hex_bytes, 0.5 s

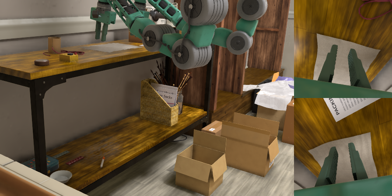R -60 194 1760, -16 98 9, 70 17 -70, 25. L -208 193 1553, -14 98 11, -83 -18 53, 25. Base. Camera 1024, 1 28 96, 100 -3 0

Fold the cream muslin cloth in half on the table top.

70551F8D36FF85D669C32795B128D89058078B0C2C800800800
